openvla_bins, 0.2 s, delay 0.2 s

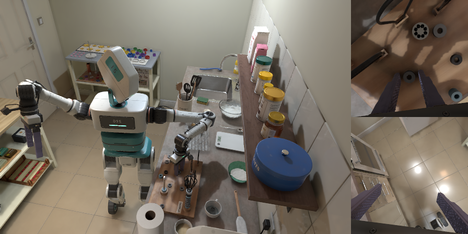R -628 144 1056, -4 95 30, -69 -25 68, 128. L 21 335 1460, -4 79 61, -66 44 -61, 41. Base. Camera 1193, 4 -79 -61

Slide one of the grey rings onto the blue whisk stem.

128 128 128 128 128 128 255 128 128 128 128 128 128 82 128 128 128
